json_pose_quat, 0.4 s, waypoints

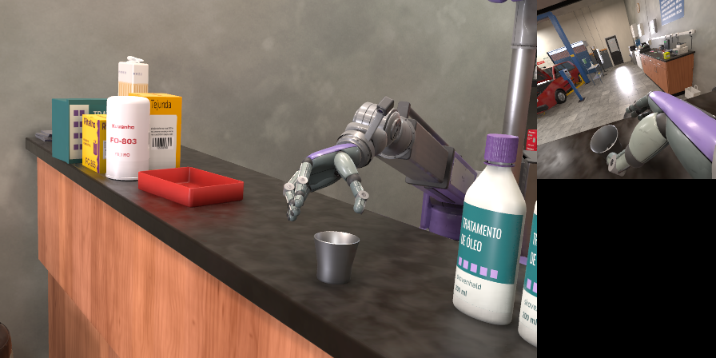R 299 882 1305, -27 77 -58, 94 33 0, 78, tips 15 5 123, 21 97 121, 4 98 123, -12 100 119, -28 98 100. Camera 190 1822 1520, 21 -96 -19, -97 -22 5
{"arm": {"position": [0.299, 0.882, 1.305], "rotation": [0.375, -0.513, -0.725, -0.265], "gripper": 0.078, "thumb": [0.015, 0.005, 0.123], "index": [0.021, 0.097, 0.121], "middle": [0.004, 0.098, 0.123], "ring": [-0.012, 0.100, 0.119], "little": [-0.028, 0.098, 0.100]}}

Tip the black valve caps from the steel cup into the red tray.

{"arm": {"position": [0.300, 0.882, 1.305], "rotation": [0.375, -0.513, -0.725, -0.266], "gripper": 0.089, "thumb": [0.015, -0.005, 0.123], "index": [0.021, 0.099, 0.121], "middle": [0.004, 0.099, 0.123], "ring": [-0.013, 0.100, 0.119], "little": [-0.028, 0.099, 0.100]}}
